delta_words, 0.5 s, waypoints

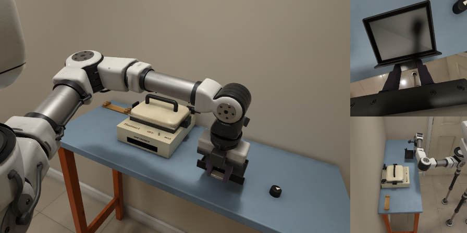R 145 393 419, 8 99 14, 88 0 -48, 35. Base. Camera 471, 4 48 88, 100 -8 0

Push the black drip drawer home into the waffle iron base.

R left 161 up 29 near 2 ccw 2 close 10 B500500500
